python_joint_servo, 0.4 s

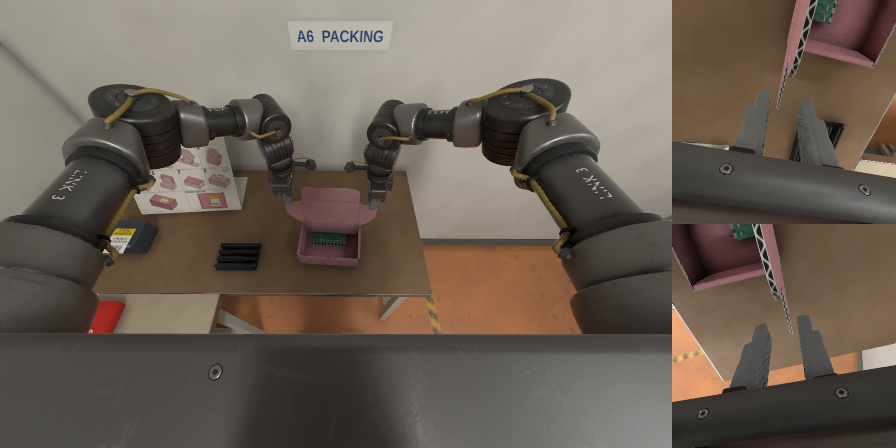R joints 88 9 -114 72 -66 5 -112, 581 -119 1016, 0 0 -100, 100 -6 0, 26. L joints 86 12 -111 68 -69 5 -127, 599 154 1019, 0 0 -100, -100 7 0, 26. Torso joints 936. Base. Head 0 58. Camera 120 -1 1617, 53 0 -85, 0 -100 0
right.servo_j([1.528, 0.155, -1.984, 1.253, -1.157, 0.086, -1.957])
right.gripper.move(0.026)
left.servo_j([1.507, 0.215, -1.933, 1.184, -1.198, 0.080, -2.212])
left.gripper.move(0.026)
torso.move(0.936)
base.move(0.000, 0.000, 0.000)
head.move(0.002, 1.010)

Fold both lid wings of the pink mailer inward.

right.servo_j([1.475, 0.132, -2.010, 1.174, -1.120, 0.088, -1.993])
left.servo_j([1.454, 0.178, -1.963, 1.087, -1.159, 0.093, -2.258])
